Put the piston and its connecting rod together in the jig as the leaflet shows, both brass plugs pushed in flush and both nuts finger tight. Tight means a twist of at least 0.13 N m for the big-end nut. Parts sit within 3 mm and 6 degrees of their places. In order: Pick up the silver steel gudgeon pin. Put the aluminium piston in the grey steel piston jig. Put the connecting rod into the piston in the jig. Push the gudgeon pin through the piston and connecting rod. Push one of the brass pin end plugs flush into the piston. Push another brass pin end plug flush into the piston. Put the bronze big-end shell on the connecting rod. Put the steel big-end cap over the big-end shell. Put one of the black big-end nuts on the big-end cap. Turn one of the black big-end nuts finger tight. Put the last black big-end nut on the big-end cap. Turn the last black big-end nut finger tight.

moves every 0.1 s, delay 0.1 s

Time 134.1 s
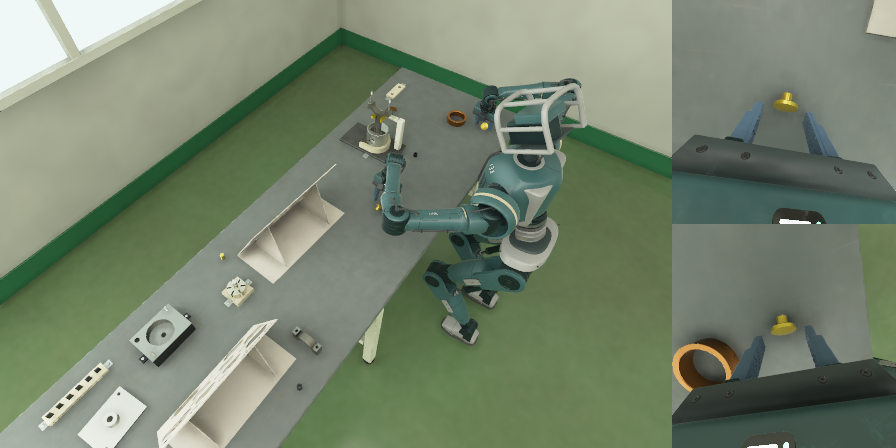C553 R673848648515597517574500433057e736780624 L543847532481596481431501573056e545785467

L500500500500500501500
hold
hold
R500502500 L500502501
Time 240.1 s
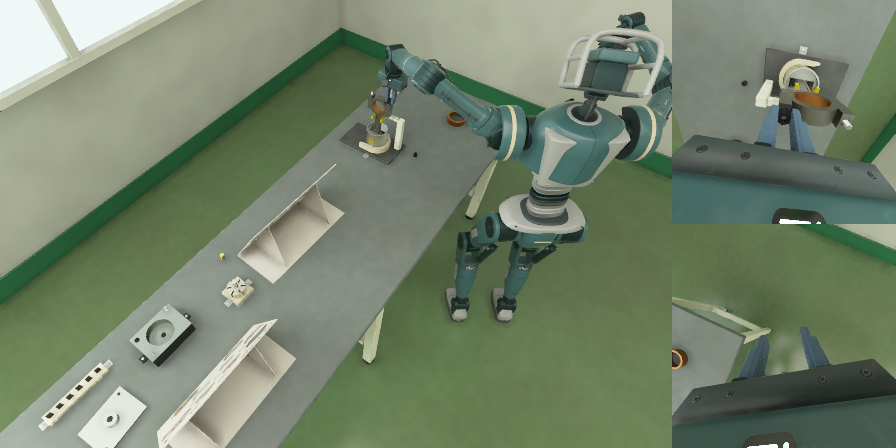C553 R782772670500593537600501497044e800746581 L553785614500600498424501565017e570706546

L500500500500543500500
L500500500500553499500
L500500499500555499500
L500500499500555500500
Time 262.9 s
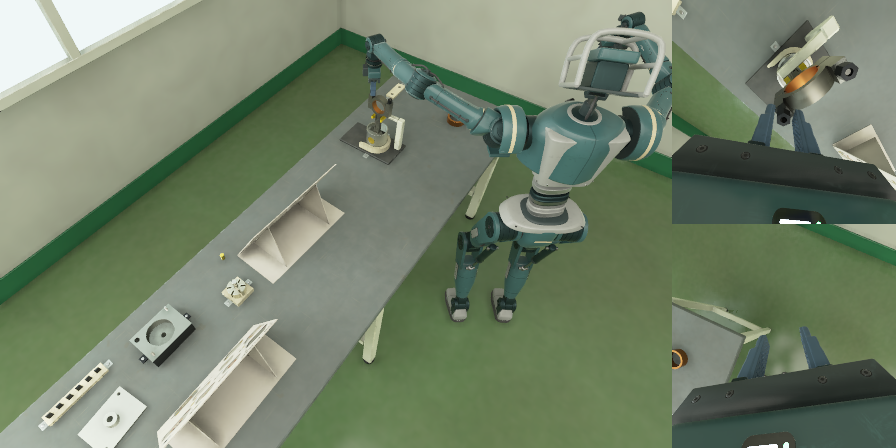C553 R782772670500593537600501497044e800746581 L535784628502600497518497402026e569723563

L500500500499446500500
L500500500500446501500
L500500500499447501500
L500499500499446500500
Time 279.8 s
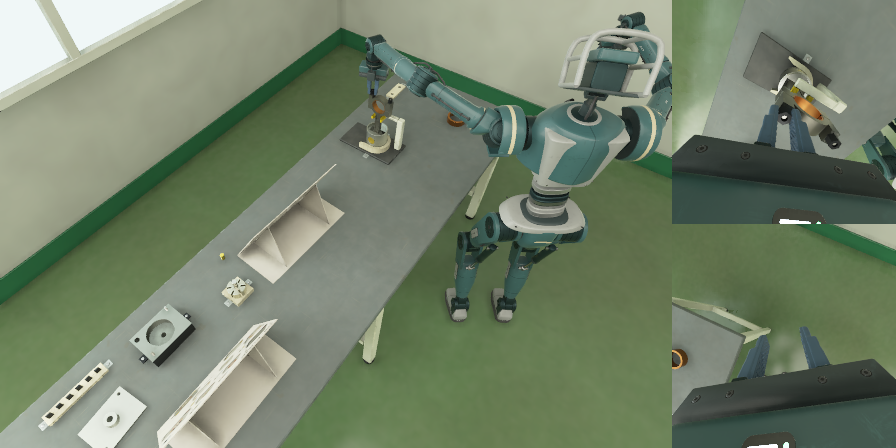C553 R782773670500593537600501497044e800746581 L535784628501600498586498449017e570722563

L501501500500555499500
L501501499500555499500
L501501499500555499500
L501501499500555499500e497507499
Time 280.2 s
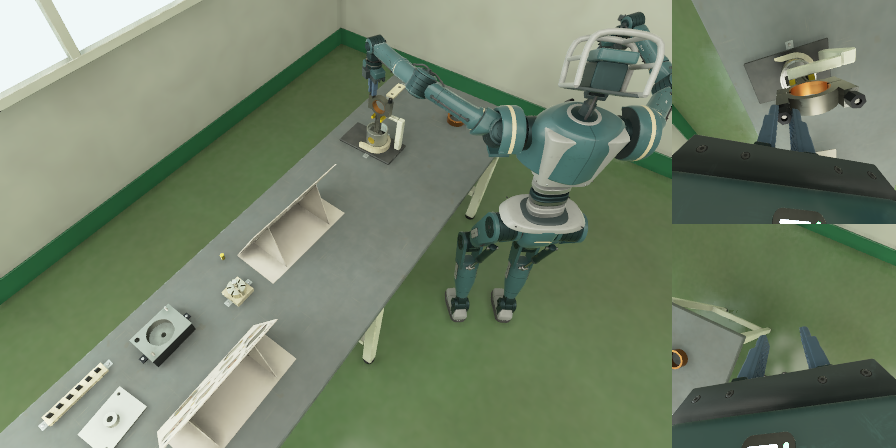C553 R782773670500593537600501497044e800746581 L535784628501600498522498403017e569723563

L501501499500555499500
L501501499500555499500
L501501499500555499500
L501501499500551499500
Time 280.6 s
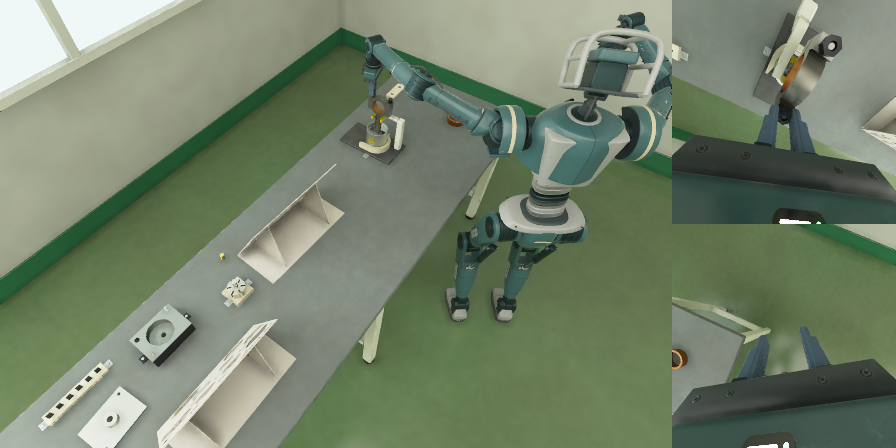C553 R782773670500593537600501497044e800746581 L535784628501600498454499411017e568725563

L501501499500533500500
hold
hold
L501500499500500499500
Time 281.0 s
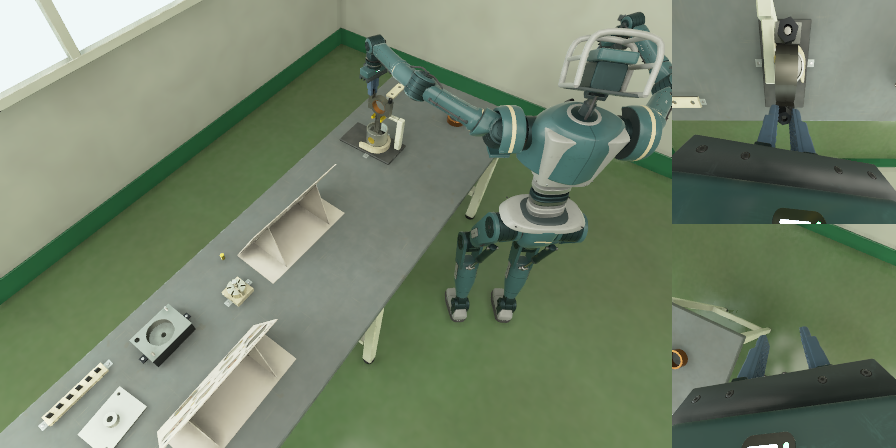C553 R782773670500593537600501497044e800746581 L534784628501600497423499436016e568725563

hold
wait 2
L502500499500499500510
L502500499500496500500
L500500499500491499500
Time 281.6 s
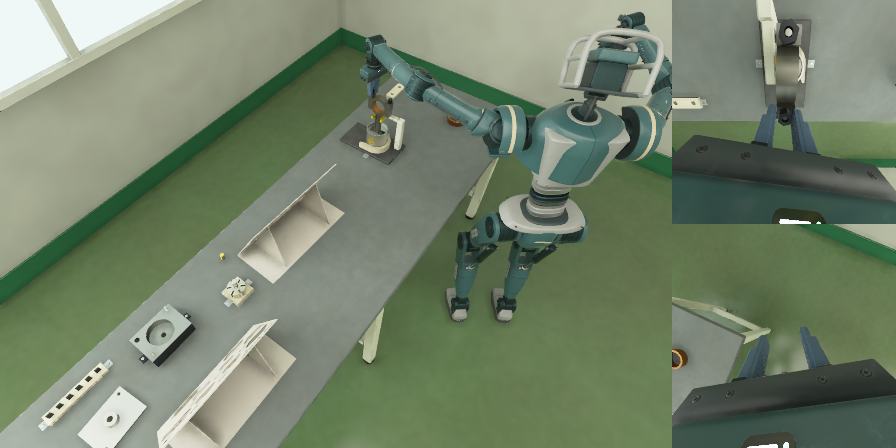C553 R782773670500593537600501497044e800746581 L535785628501600497424499436026e568725563

L499501500500474499500
L500501500499456500500
L500500500499448500500
L500500500499447500500e500499500
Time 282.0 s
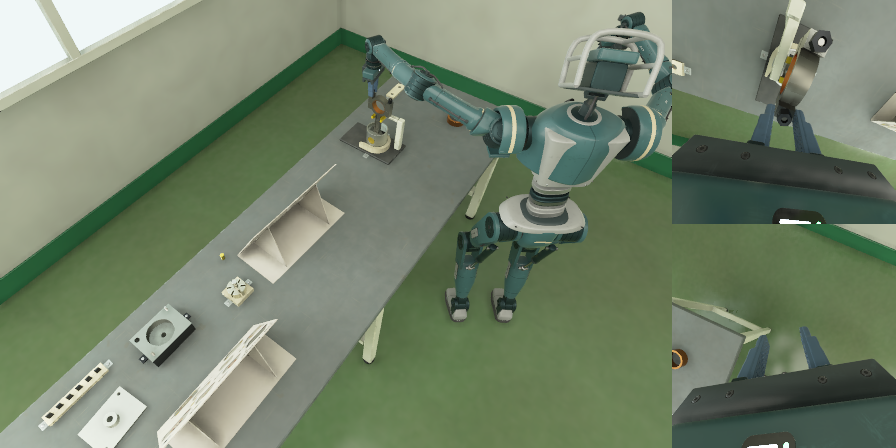C553 R782773670500593537600501497044e800746581 L535785628502600498469498405026e568724563

L499500500499446501500
L500500500499446501500
L500499500499446500500
L500500500499446500500
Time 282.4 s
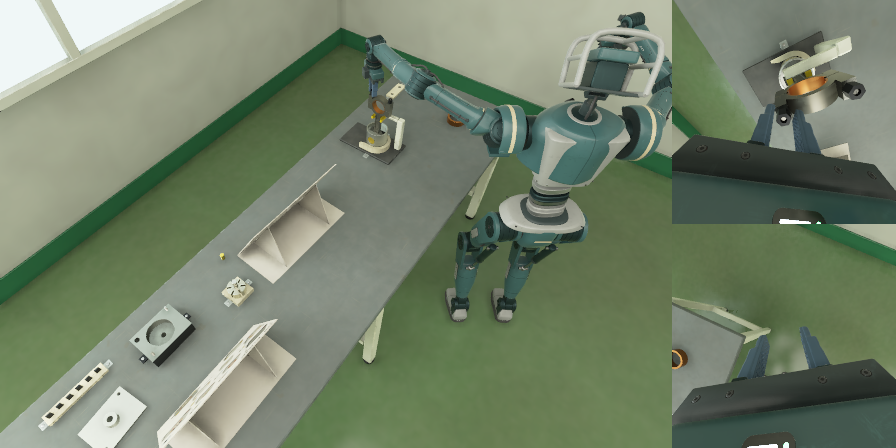C553 R782773670500593537600501497044e800746581 L535785628502600497545497411026e569723563

L500500500499446500500
L500500500499447500500
L500499500499446500500e501499500
L500500500499446501500
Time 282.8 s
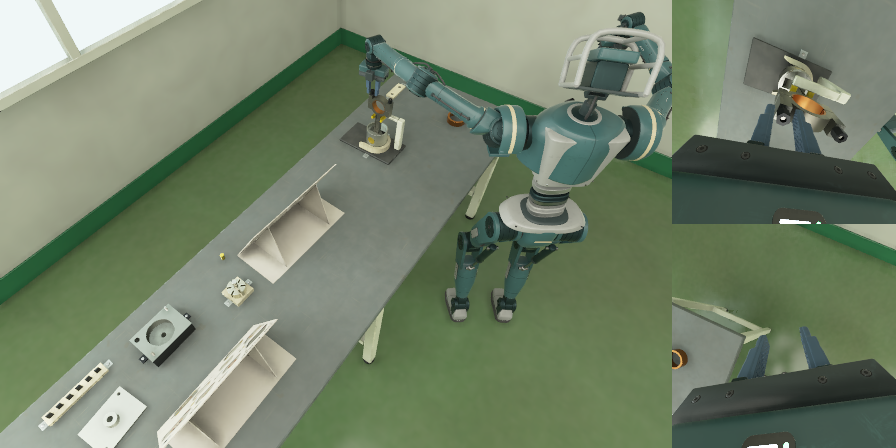C553 R782773670500593537600501497044e800746581 L535784628502600497595497470026e570722564

L500501500499446501500
L500500501499446500500
L500500500499446500500
L500500500499446500500
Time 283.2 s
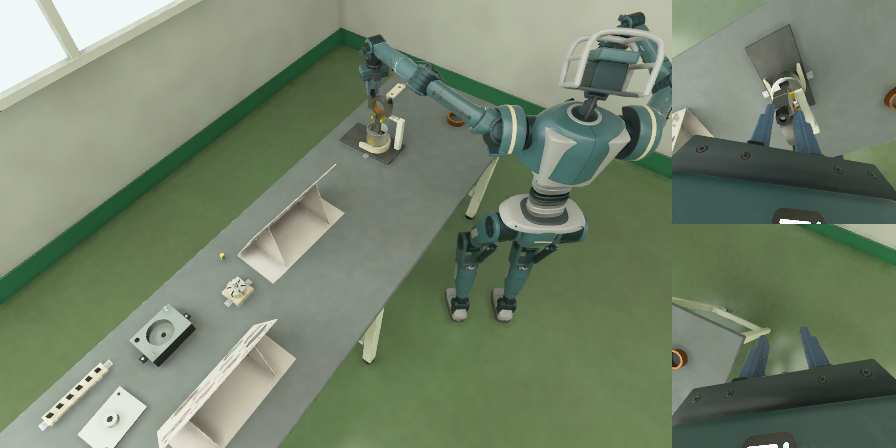C553 R782773670500593537600501497044e800746581 L535785628502600497588500547026e571721565

L500500500499447501500
L500499500499447501500
L500500500500446500500
L500500500500446500500e500499501
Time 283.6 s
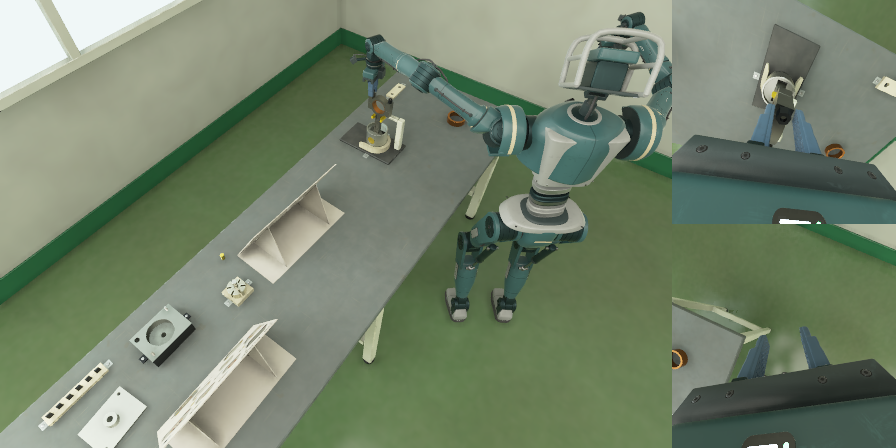C553 R782773670500593537600501497044e800746581 L535785628502600498530502595026e572718565

L500500500499446500500
L500500500499446500500
L500500500499446500500
L500500500499446500500
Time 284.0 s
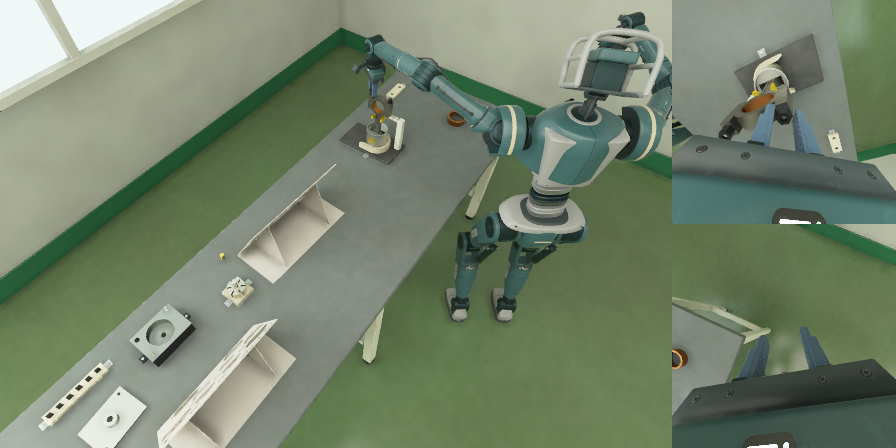C553 R782773670500593537600501497044e800746581 L535785628502600498462503592026e573718566

L500500500499446500500
L500500500499449500485
L500499500499465500500
L500500500500483500500
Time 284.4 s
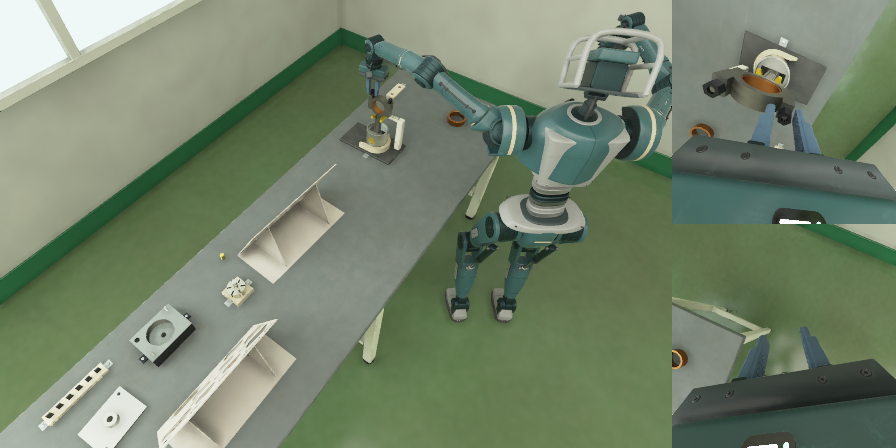C553 R782773670500593537600501497044e800746581 L535785628502600498408503539018e575716568

L501500500500495500500
L501500500500502500500
L501500500500522500500
L501500500500543499500
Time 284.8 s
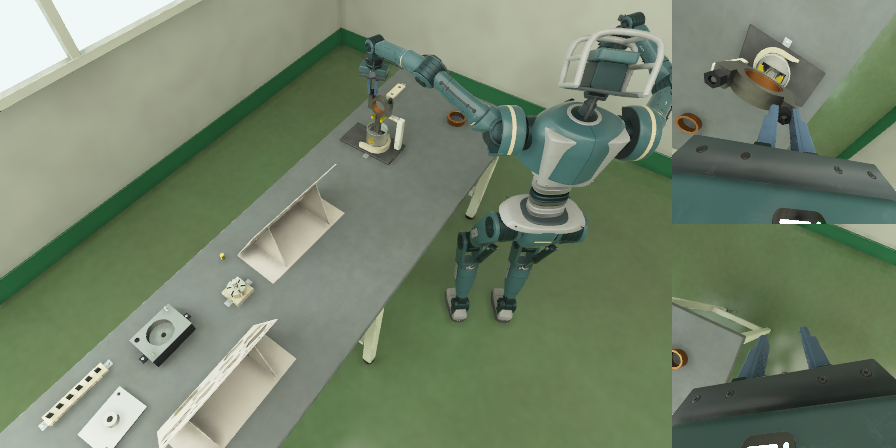C553 R782773670500593537600501497044e800746581 L535785628501600498408502538017e575715568

L500500500500554499500
L500500500501555499500
L501500500501555499500
L501500499501555499500
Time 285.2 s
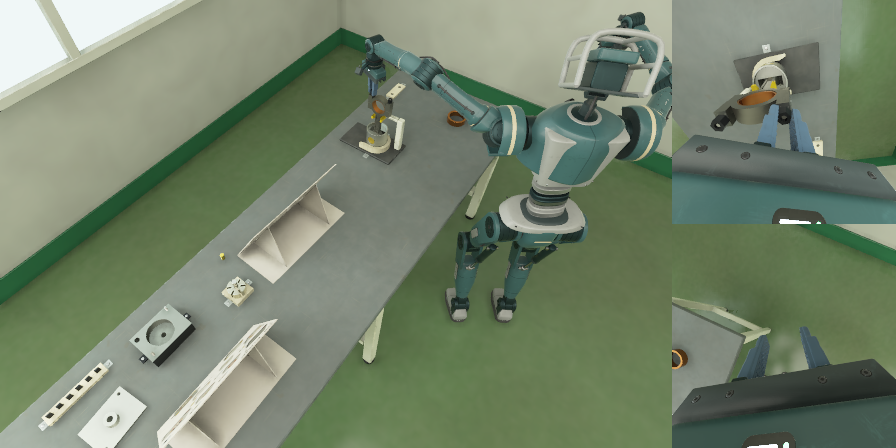C553 R782773670500593537600501497044e800746581 L535785628501600498470503595017e573717566

L500500499500555500500
L500500500500555500500
L500500501501555500500
L500500500501555499500
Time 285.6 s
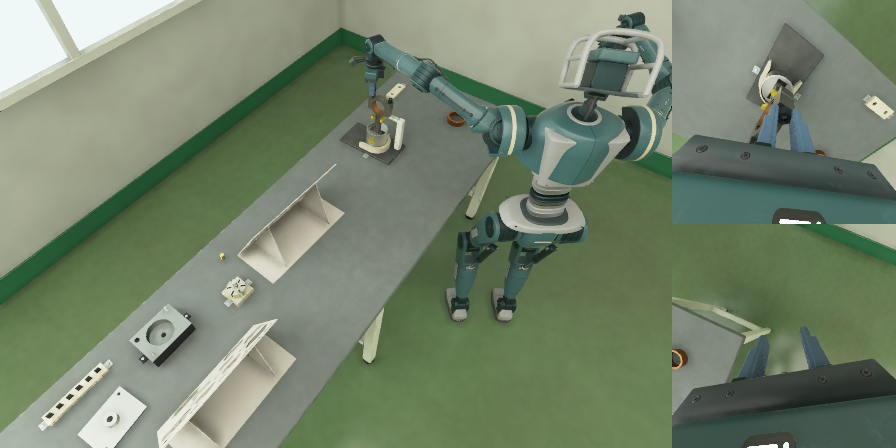C553 R782773670500593537600501497044e800746581 L535785628501600497548502588017e572719565

L500500500501555499500e495507496
L500501501501555499500
L501501501502555499500
L501501501502555499500
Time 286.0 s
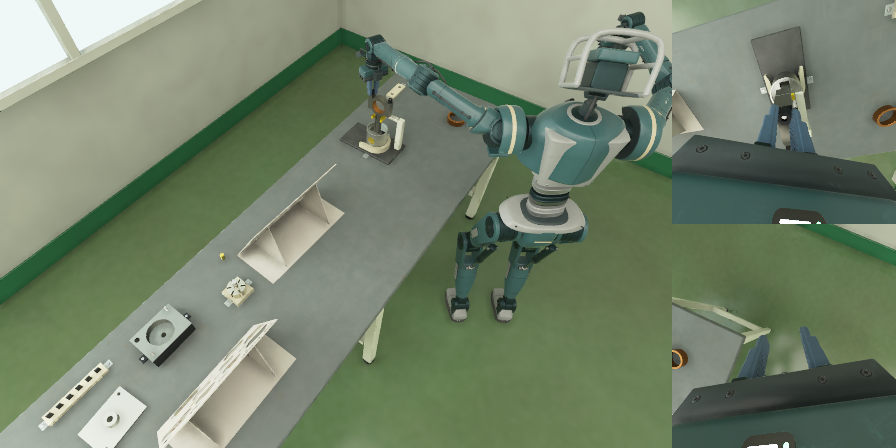C553 R782772670500593537600501497044e800746581 L535785628501600496593500536017e571721565

L501501500502555499500
L500501500501555499500
L501501500501555499500
L501501500501555499500
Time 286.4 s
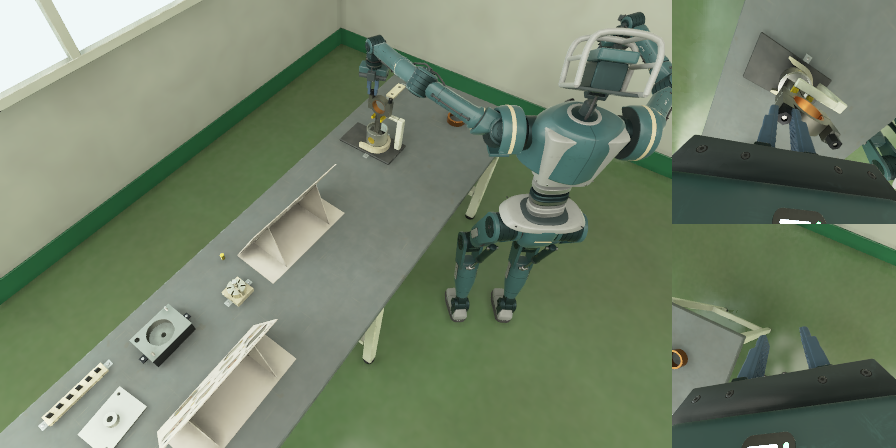C553 R782773670500593537600501497044e800746581 L535785628501600498586498449017e569722563

L501501500500555499500
L501501500500555499500
L501501500500555499500
L501501499500555499500
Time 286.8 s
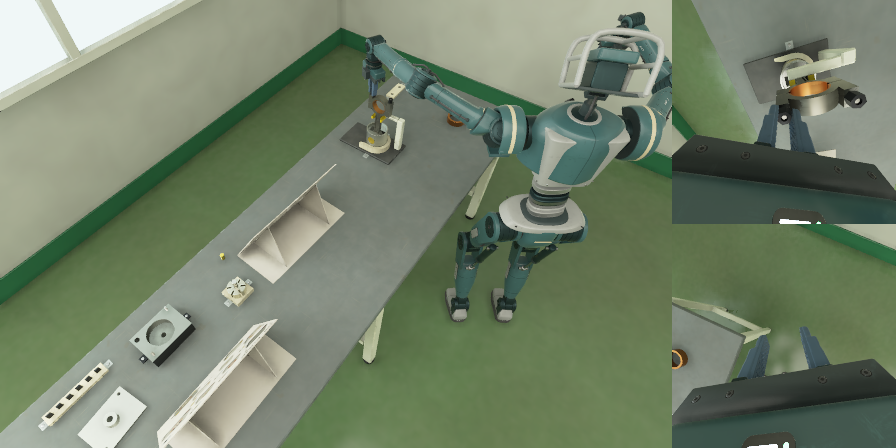C553 R782773670500593537600501497044e800746581 L535785628501600498532498405017e569723563

L501501499500555499500e498506499
L501501499500555499500
L501501499501555499500
L501501499501552499500
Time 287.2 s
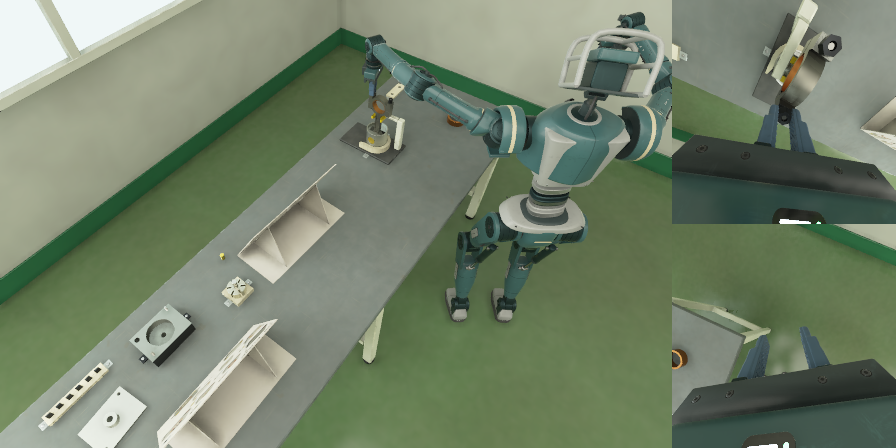C553 R782773670500593537600501497044e800746581 L535785628501600497454498411017e568725563

L501501499500533500500
L501501499500512500500
L501501499500502499500
hold
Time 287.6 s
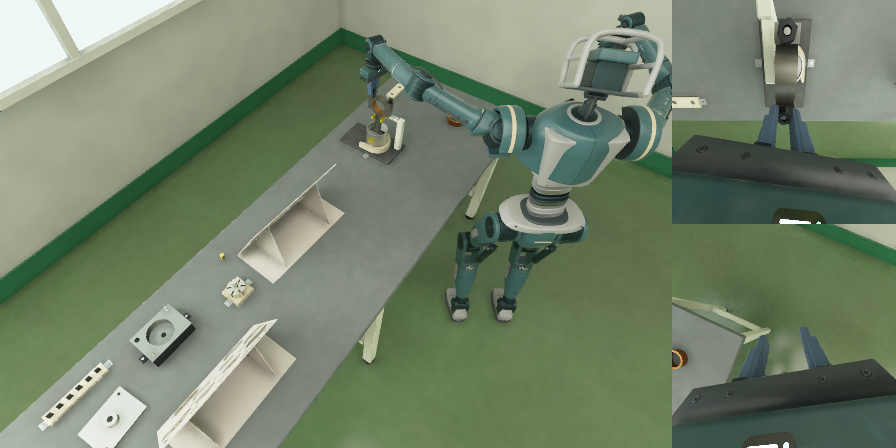C553 R782773670500593537600501497044e800746581 L535785628501600498423499436017e568725563

hold
L501501499500499499490
hold
hold
hold
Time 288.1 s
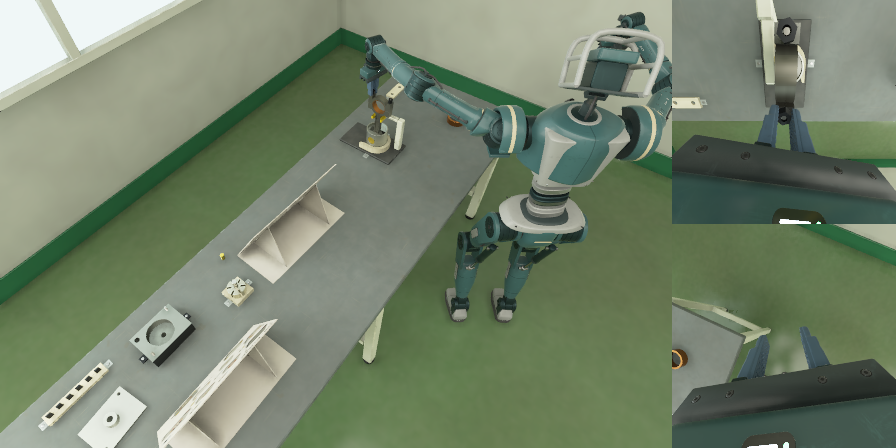C553 R782773670500593537600501497044e800746581 L535785628501600498423499436016e568725563

L501501500500499500510
L501501500500497500500
L501501499500491499500
L500501499499473499500
L499501499499455500500
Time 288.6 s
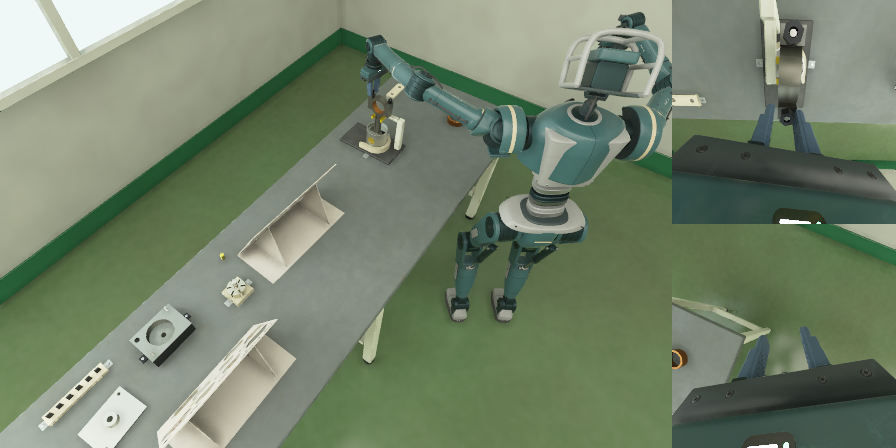C553 R782773670500593537600501497044e800746581 L535785628501600498427499432026e568725563

L499501500499447500500
L500501500499446500500e500501500
L500501500499445500500
L500500499499445500500
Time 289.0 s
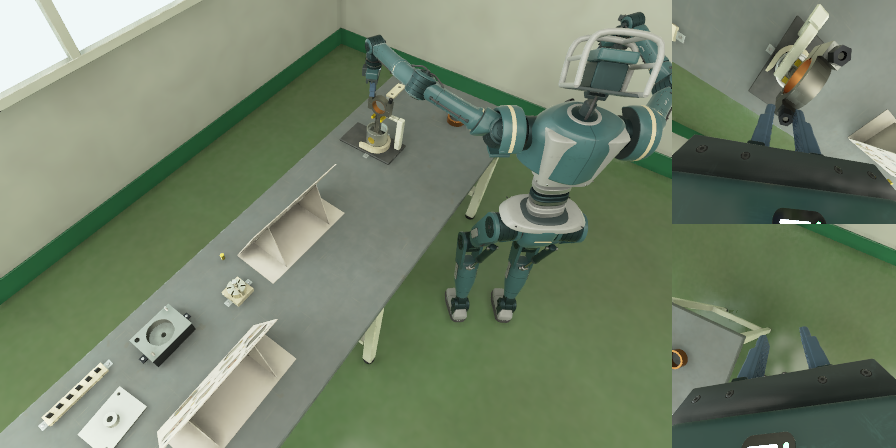C553 R782773670500593537600501497044e800746581 L535785628501600497498497400026e568725563

L500500500499445500500
L500500500499446501500
L500500500499446501500
L500500500499449500482
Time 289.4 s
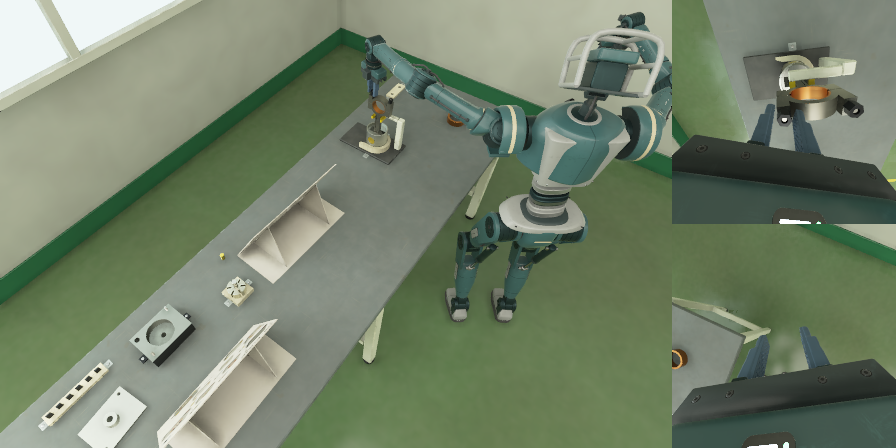C553 R782773670500593537600501497044e800746581 L535785628501600497571497429026e569723564

L500499501500465500500
L500500500500483500500
L501500499500494500500
L502500498499501499500
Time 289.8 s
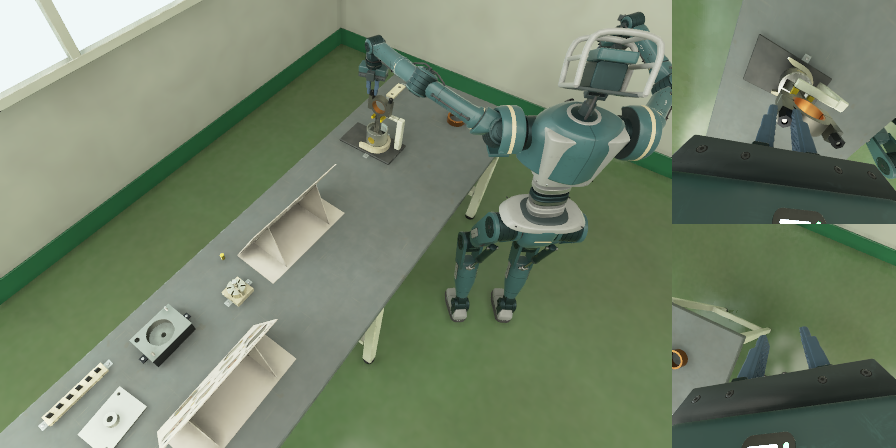C553 R782773670500593537600501497044e800746581 L534785628501600498594498465019e570722564

L502500498499515499500
L502500498499529499500
L501500498500536499500
L501500499500537498500
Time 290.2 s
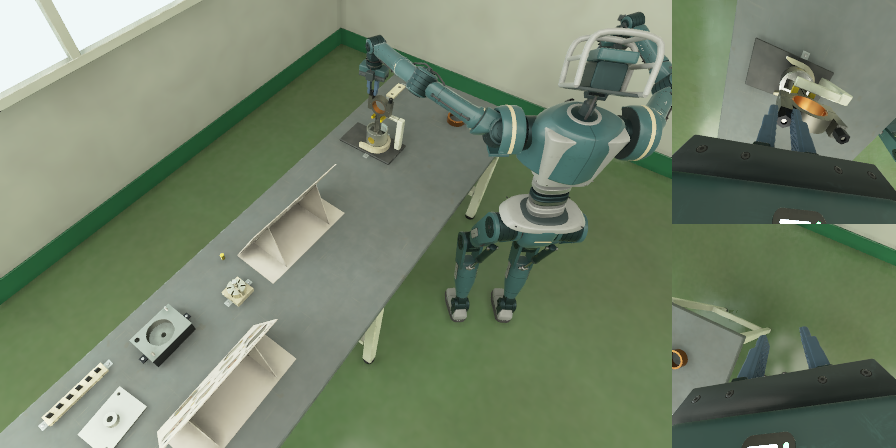C553 R782773670500593537600501497044e800746581 L535785628500600498581498441017e569722563

L501500499499534498500
L502500498499531499500
L501500498500530499500
L501500498500530499500e497505499
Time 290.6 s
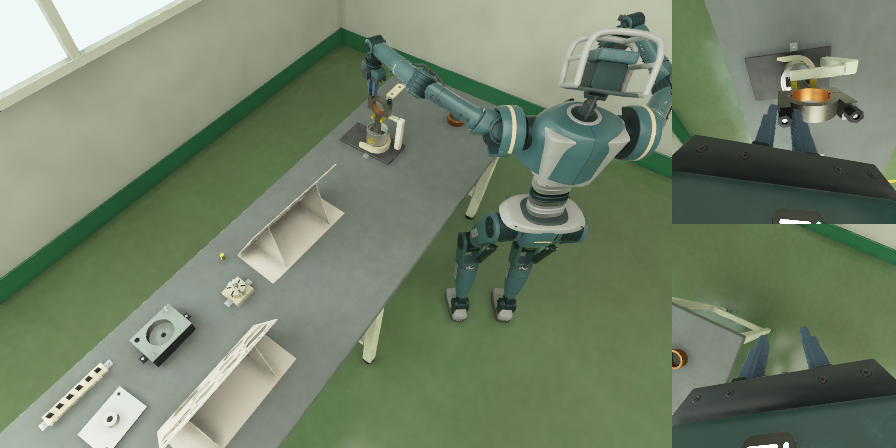C553 R782773670500593537600501497044e800746581 L535785628501600498545498411017e569723563

L501500499499529499500
L500500499499527500500
L500500499500517500500
hold
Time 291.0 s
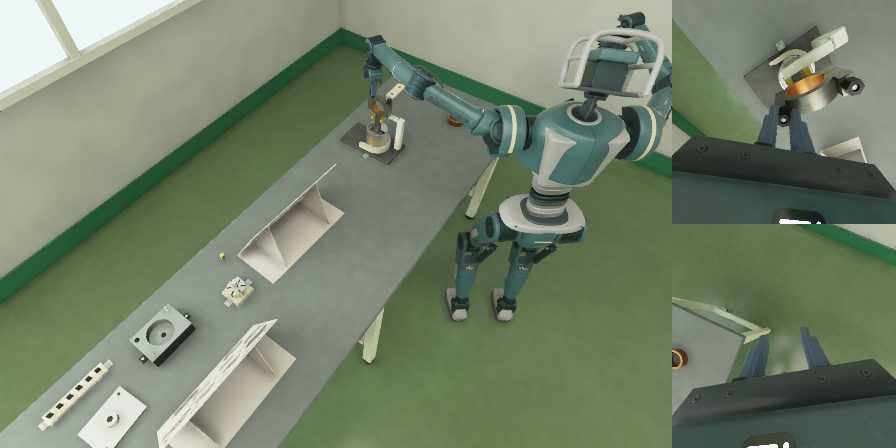C553 R782773670500593537600501497044e800746581 L535785628501600498507498400017e568724562

L500500500499502499500
hold
hold
L500501500500512500500
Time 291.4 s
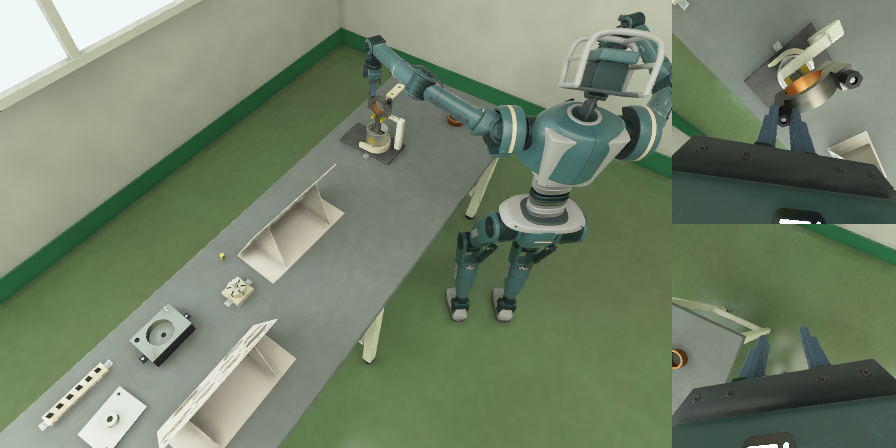C553 R782773670500593537600501497044e800746581 L535785628502600498505498400017e568724563

L500501500500522500500
L500501500500518500500
hold
hold
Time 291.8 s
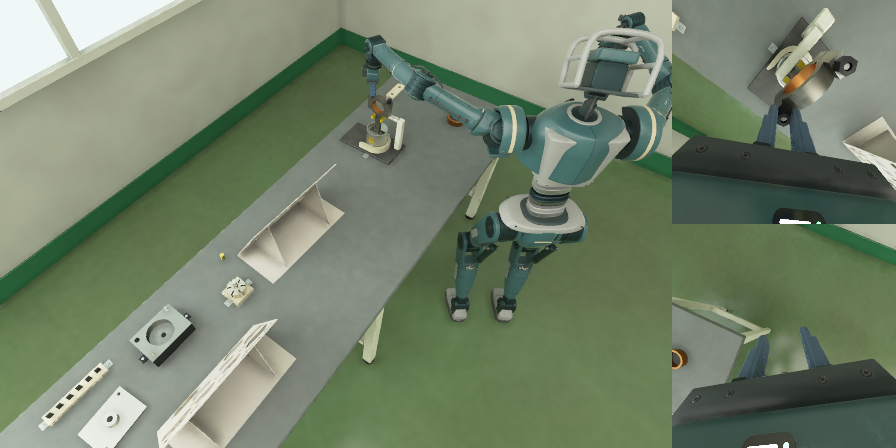C553 R782773670500593537600501497044e800746581 L535785628502600498485498401018e568725563

L500500499500500500524
hold
hold
hold
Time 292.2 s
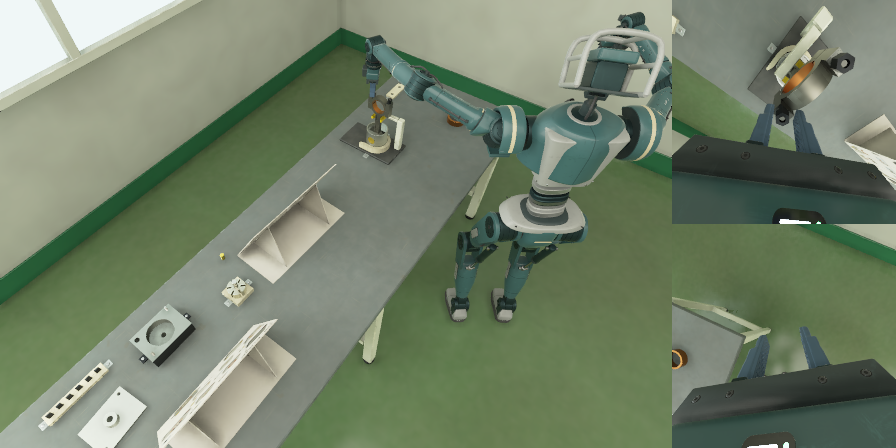C553 R782773670500593537600501497044e800746581 L535785628501600498484498401037e568725562

L501500500499503500500
L501500500500514500500
L500500501501525500500
L499500500501531500500
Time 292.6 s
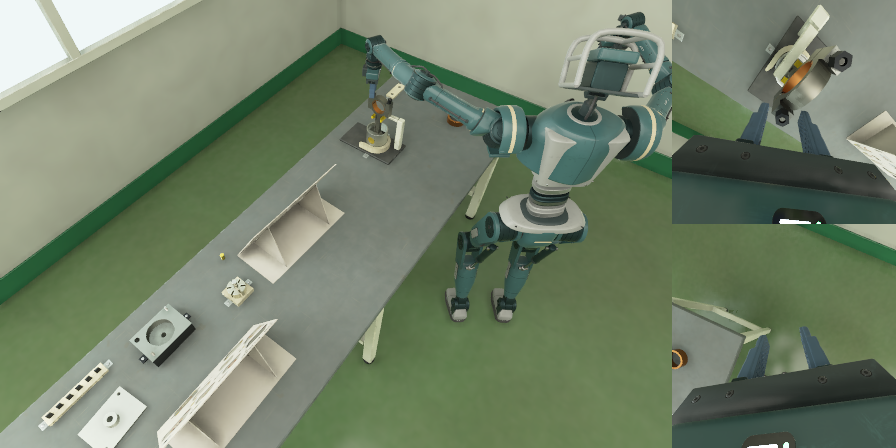C553 R782773670500593537600501497044e800746581 L535785628501600498471498404042e568725562

L500501499500530500500
L505505493500519500500
L511509487500507499500
L515510484
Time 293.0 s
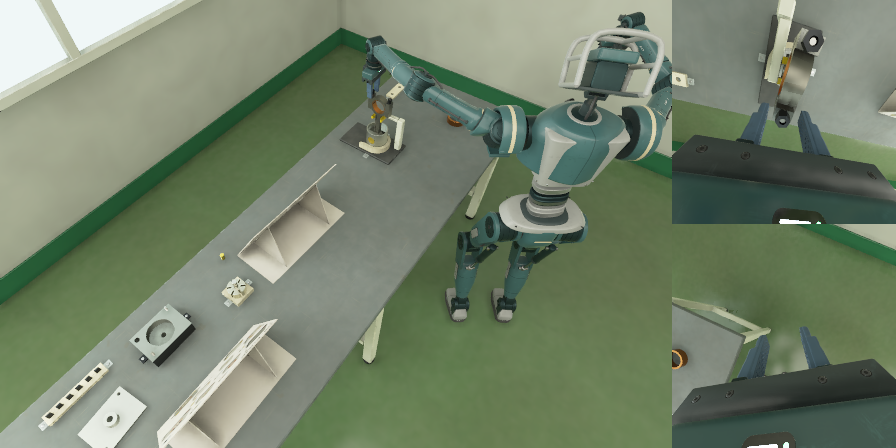C553 R782773670500593537600501497044e800746581 L536786626502600498440499420042e566725558

L516507486e489507476
L511504492
hold
hold
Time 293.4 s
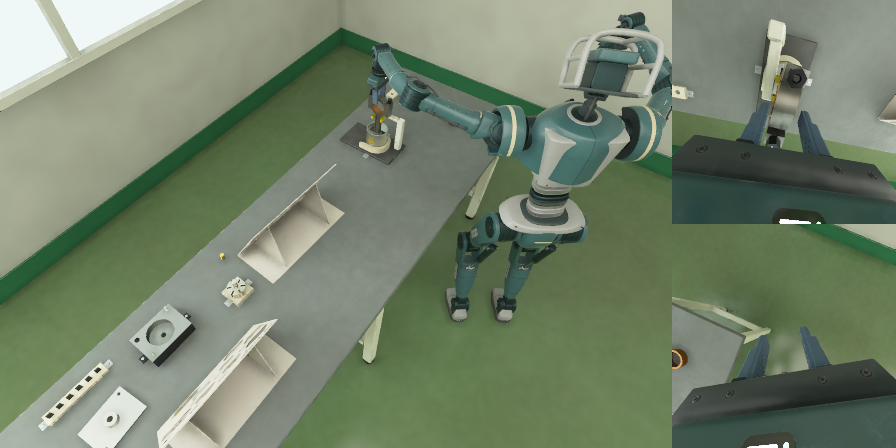C553 R782772670500593537600501497044e800746581 L542789622502600498440500420042e562727552

hold
L499500500500500501500
L499500500500501502500
L500500500500501502473
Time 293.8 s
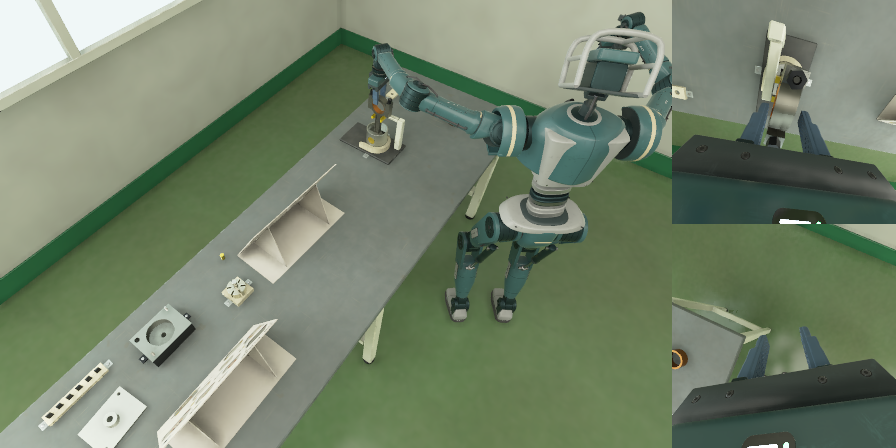C553 R782772670500593537600501497044e800746581 L541789622501600498440499420042e562727552

hold
hold
hold
hold
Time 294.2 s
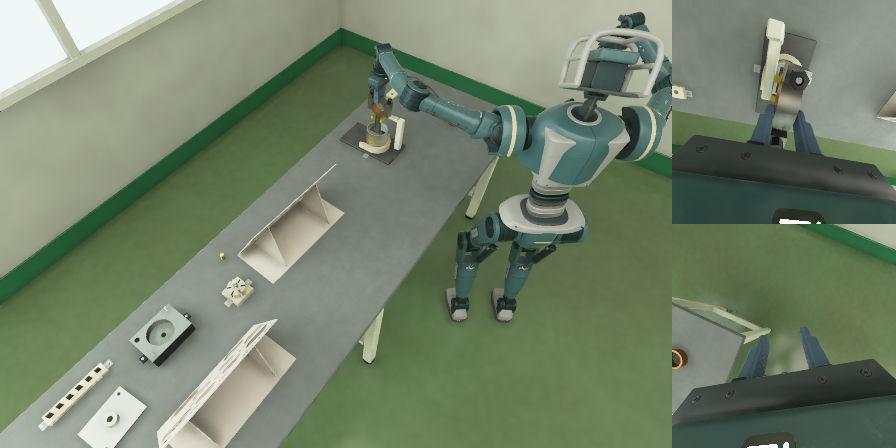C553 R782773670500593537600501497044e800746581 L542789622500600498439498420026e562727551

hold
hold
hold
L500500500500500500518
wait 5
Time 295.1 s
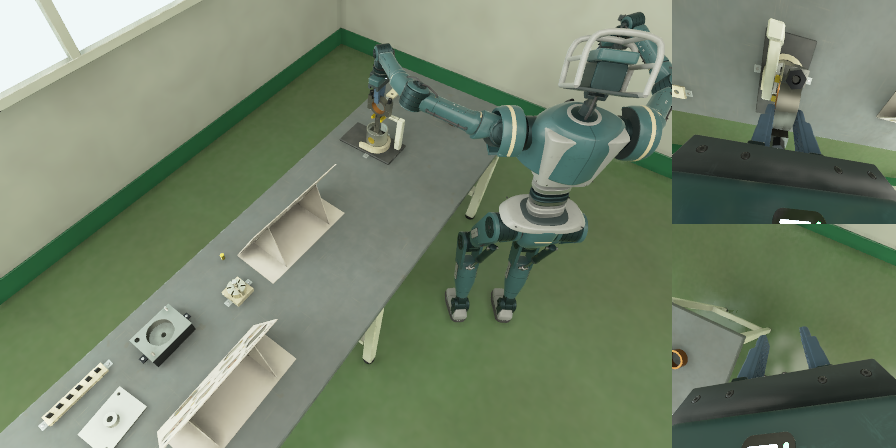C553 R782773670500593537600501497044e800746581 L542789622500600498439498420032e562727551

hold
hold
hold
hold
L500487499
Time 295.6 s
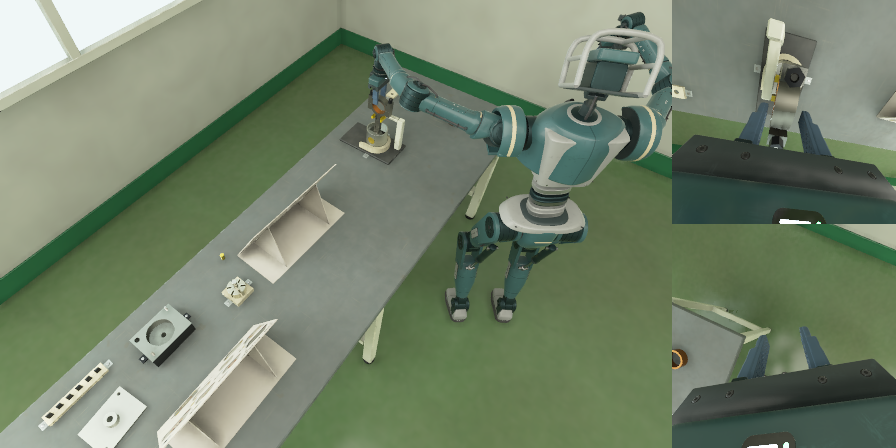C553 R782773670500593537600501497044e800746581 L541789622500600498439498420044e562727551

L501473498501500501500
L506468492504500504500
L512472483507499507500
L518481476510499510500
